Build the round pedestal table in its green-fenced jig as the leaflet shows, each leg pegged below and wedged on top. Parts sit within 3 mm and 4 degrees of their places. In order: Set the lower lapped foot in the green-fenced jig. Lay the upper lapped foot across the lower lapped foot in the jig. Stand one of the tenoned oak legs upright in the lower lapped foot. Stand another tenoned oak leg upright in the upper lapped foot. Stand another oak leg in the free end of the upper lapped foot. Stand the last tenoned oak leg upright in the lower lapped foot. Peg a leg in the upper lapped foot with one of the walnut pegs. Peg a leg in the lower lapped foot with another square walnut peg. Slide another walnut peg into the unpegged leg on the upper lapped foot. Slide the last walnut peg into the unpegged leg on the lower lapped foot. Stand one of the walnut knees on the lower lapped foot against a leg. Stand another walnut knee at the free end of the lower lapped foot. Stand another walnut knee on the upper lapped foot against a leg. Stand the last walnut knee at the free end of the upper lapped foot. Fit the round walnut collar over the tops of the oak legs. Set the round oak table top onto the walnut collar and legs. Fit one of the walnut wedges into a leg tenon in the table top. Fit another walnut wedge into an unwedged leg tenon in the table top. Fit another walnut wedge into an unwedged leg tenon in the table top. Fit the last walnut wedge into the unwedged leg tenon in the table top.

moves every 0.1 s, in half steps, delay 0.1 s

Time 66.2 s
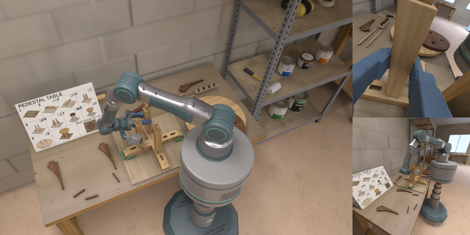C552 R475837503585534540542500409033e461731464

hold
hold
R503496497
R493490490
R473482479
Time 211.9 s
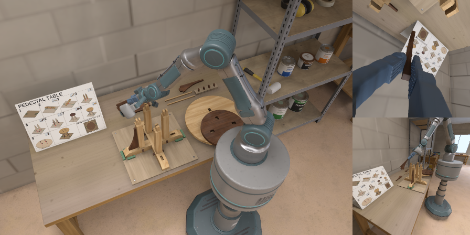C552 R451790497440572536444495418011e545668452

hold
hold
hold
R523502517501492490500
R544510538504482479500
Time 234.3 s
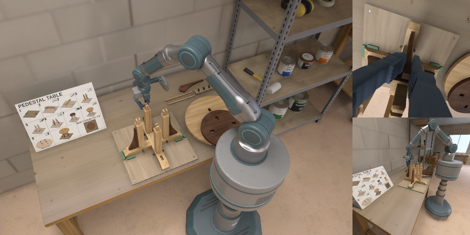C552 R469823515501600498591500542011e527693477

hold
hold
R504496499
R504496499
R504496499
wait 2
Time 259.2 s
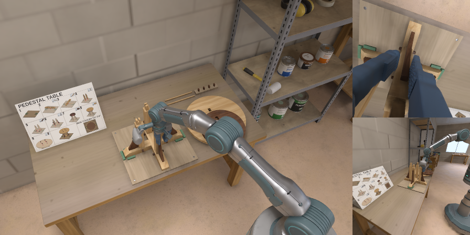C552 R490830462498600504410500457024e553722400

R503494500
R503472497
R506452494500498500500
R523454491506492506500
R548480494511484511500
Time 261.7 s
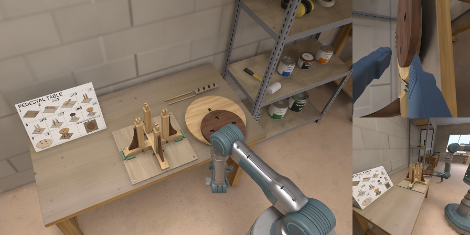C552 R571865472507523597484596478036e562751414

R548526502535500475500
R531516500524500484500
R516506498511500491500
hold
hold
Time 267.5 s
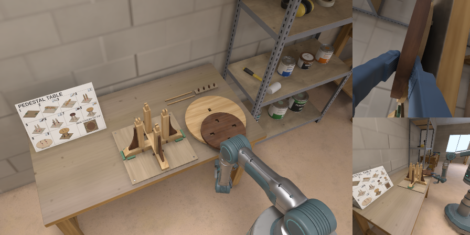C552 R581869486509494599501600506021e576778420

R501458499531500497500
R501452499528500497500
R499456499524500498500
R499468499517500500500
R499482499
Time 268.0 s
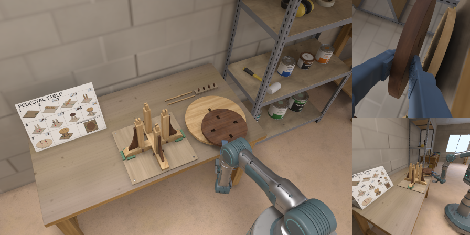C552 R581861486509473596503596526023e577783419

R501488499
R501492499
R501494499508500500500
hold
hold
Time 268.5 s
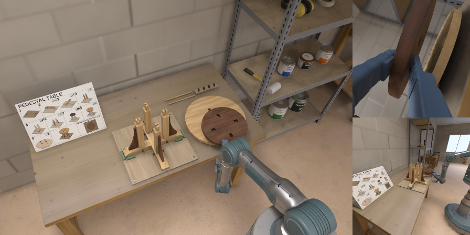C552 R581859486509471595503596529023e578783419

hold
hold
R500492497
R500490497
hold
hold
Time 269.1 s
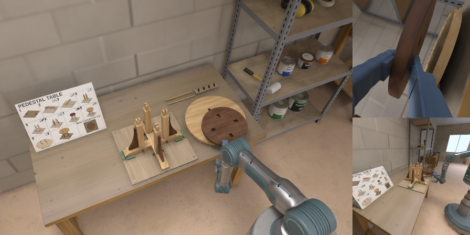C552 R581859486509471595503596529023e578783419

hold
R493468496506498500500
R483440492504494499500
R476412490504488499500
R473404490504484499500
R467400502507482501500
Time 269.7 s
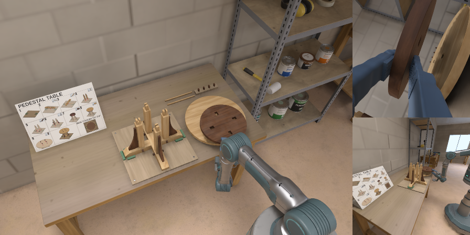C552 R578850485504472596502596528023e576773421

R462402513507480501500
R458404523508474500500
R455406526510470501500
R454408522510464501500
R451410513510462501500
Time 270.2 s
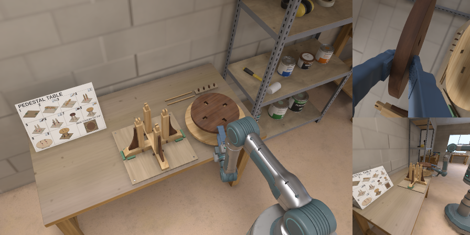C552 R568826488482472594496596528023e580750425

R453414502508458500500
R453422496507458501500
R453430491506458503500
R448436488507458504500
R438448487506456503500
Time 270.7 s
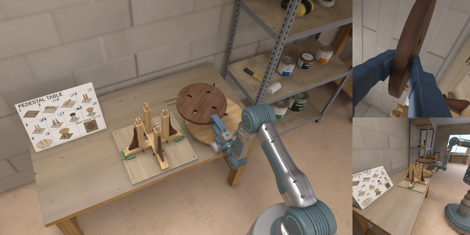C552 R555807489448471581486596525023e592731427

R431458488506456503500
R421470490506458503500
R412478493504458504500
R405486494504458504500
R402490494503458503500
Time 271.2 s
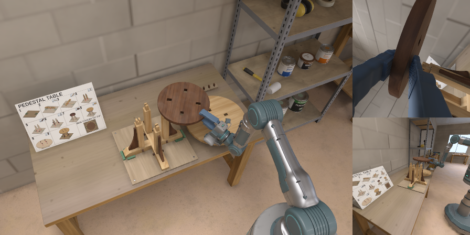C552 R536799487421471553477596518023e595726427

R401494493503458503500
R401496493501460501500
R412498495501464501500
R426498495500472500500
R450498496500482500500
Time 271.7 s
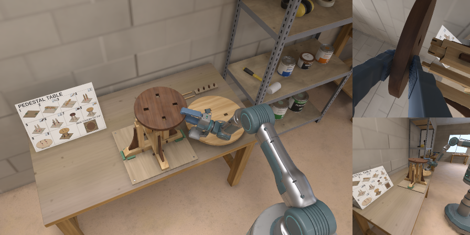C552 R511799486406473519474596509023e589734427

R472496498500490500500
R483496497499494501500
R486494497500496503500
R491496497500498506500
R499494499499498507500
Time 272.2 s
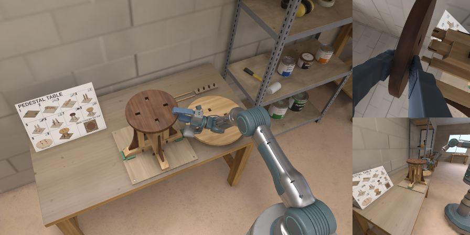C552 R503800486403478509478597505023e587737427

R501494499499500507500
hold
R500492497500500508500
hold
R501494499
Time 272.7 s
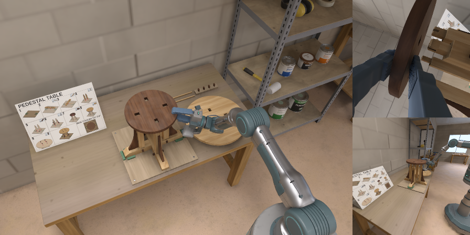C552 R502800486403476509476597504023e586738427

R501492499500500506500
R501492499497498506500
R500494500496496507500
hold
hold
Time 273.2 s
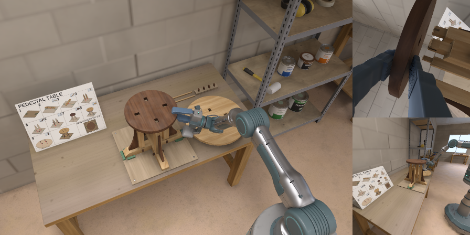C552 R502800486403475507475597501023e586740427

R503492497500500506500
hold
R503494497
R501502496
R501510496501500504500
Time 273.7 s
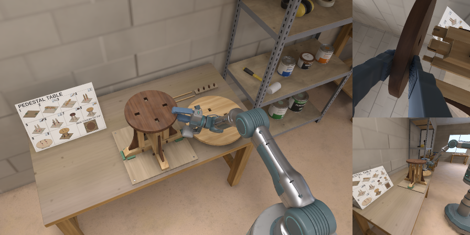C552 R502800486403475507475597500023e586740427

R501512496
R501508499
R501508499
R501510499
R500512497
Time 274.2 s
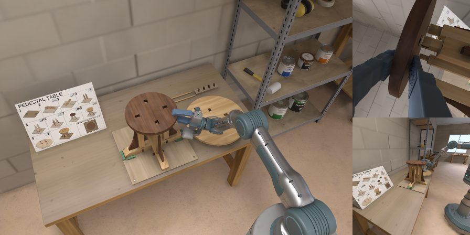C552 R503804486403476507475597501023e586743428

R500512497
R500516497
R503516497
R503516497
R500514497
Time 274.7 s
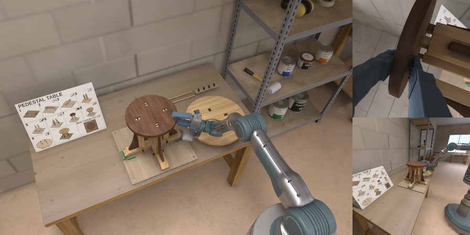C552 R502810486403475507475597501023e586749428

R500516497
R500514497
hold
hold
hold
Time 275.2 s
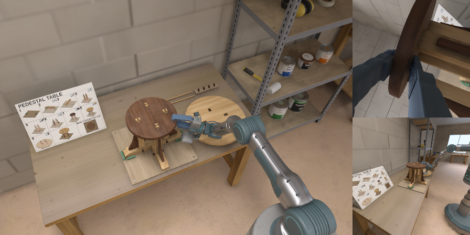C552 R502814486403475507475597501023e586753428

R503500497499500499510
hold
hold
R500498497
R503498497
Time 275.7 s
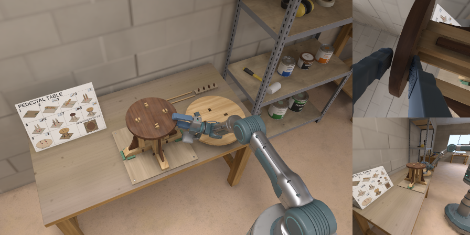C552 R503814486403477507477597501033e586753428

R524500495
R549504495
R566500495
R573502493500500500500
R586510492499508499500
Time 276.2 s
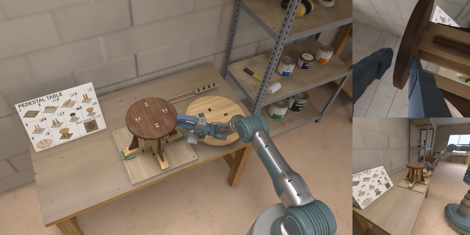C552 R511815485403476507476597500033e591752430

R600524492497518494500
R609540492494528492500
R613554493491536489500
R613564490490542487500
R612570491491546486500
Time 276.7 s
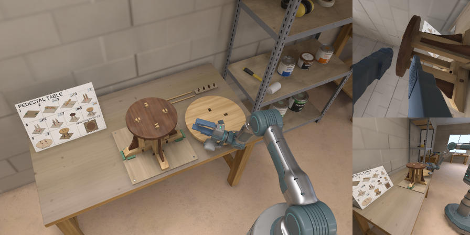C552 R537823484405482526481598500033e604746433

R607576493491546486500
R605582496493544487500
R602586499494542489500
R600590503496542490500
R596592504497542492500
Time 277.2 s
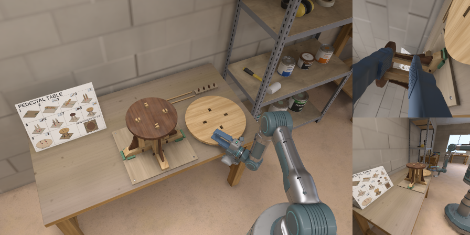C552 R564843483421495562492600499033e616752435

R596594504497542492500
R595594506497542492500
R592590503497540492500
R576574502498534493500
R558556501499526496500
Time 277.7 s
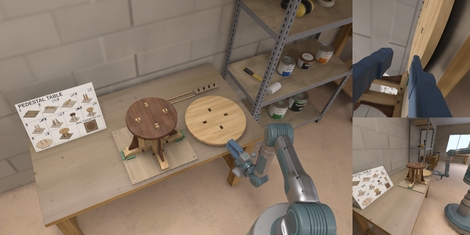C552 R589867484447501585499600498033e623772434

R530530501500516497500
hold
R499498499
hold
R499498501
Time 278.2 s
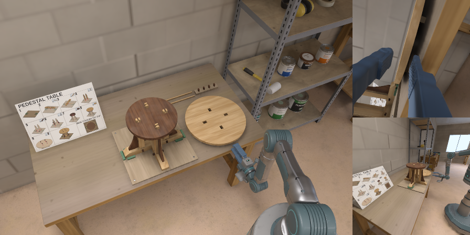C552 R597875484458502591501600498033e624779432

R492498517
R485496533
R478496543
R478496543
R483496534499500499500
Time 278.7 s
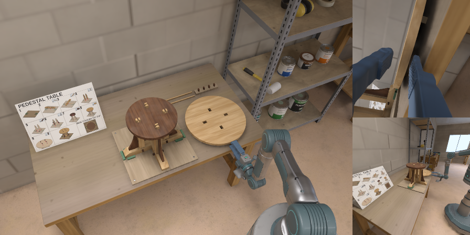C552 R594875490458502591501600498033e621779432

R489496523
R494496511
R497496503
hold
R500496497500500500475
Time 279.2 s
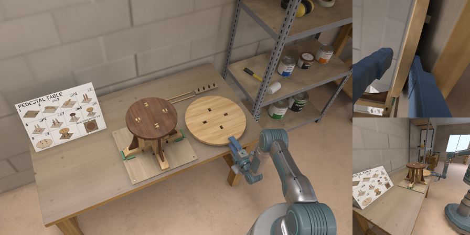C552 R592875496458503591501600497033e619778432

hold
hold
hold
hold
hold
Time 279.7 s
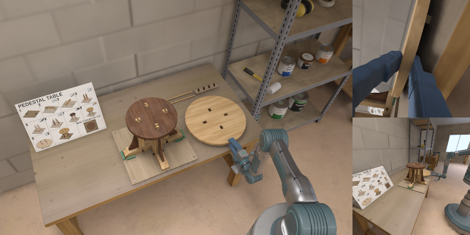C552 R592875496458503591501600497018e619778432

R500498494
R507498479
R516498460
R522498446
R525498443
R522498449
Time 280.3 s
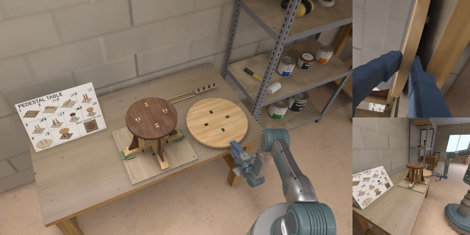C552 R594874490458503591501600497018e621778433

R519498454
R515498467
R507498482500500500510
R501498496500502500508
hold
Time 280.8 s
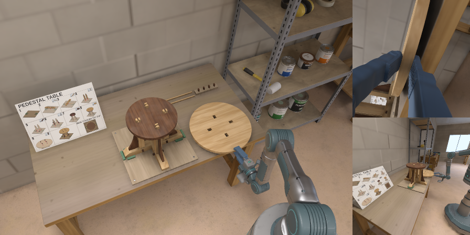C552 R598874482458503591501600497019e625778432

R499496499
R497496500
R494498506504500501500
R492500514507500501500
R486500526
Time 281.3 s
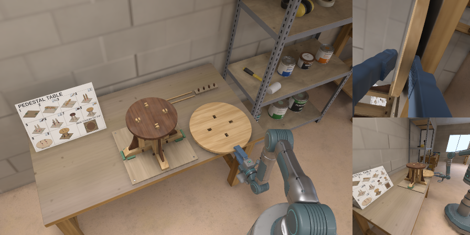C552 R598875482459502591500600498026e624779432

R482496536
R479496544501500501500
R478496546
R481496540
R486496528
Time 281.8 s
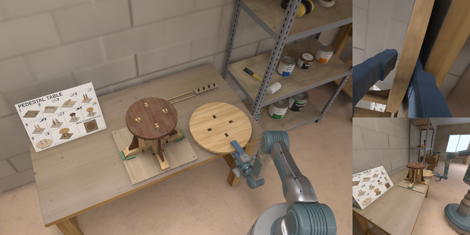C552 R594875492459499591499600501026e620781432

R492496514
hold
R499494499
hold
R500496497500500500474
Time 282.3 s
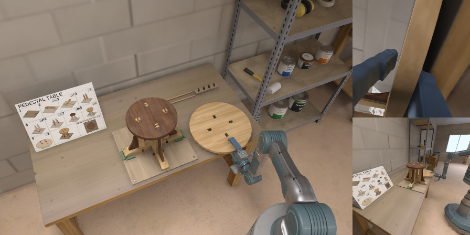C552 R592875496459499591499600500026e618780432

hold
hold
hold
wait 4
R500486497510500504500
R499472499518500507500
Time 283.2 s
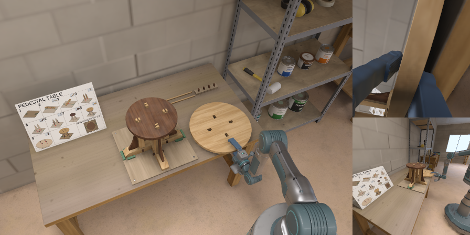C552 R592874496459499591499600500017e618780432

R499458499527500510500
R499450499531500511500
R499448499530500512500
R500448497528500511500
R500446500524500510500
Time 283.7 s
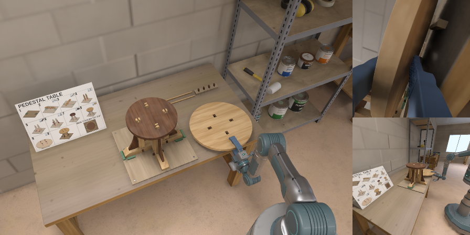C552 R591868496460482590493598516022e618784431

R499458501520498508500
hold
R500484500517500508500
R501488499517502508500
R499488499517502508500
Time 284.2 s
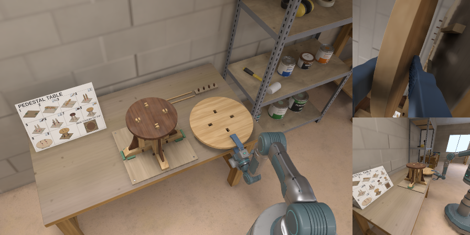C552 R592861496460474588489597523022e618783431

hold
hold
hold
hold
R499486499
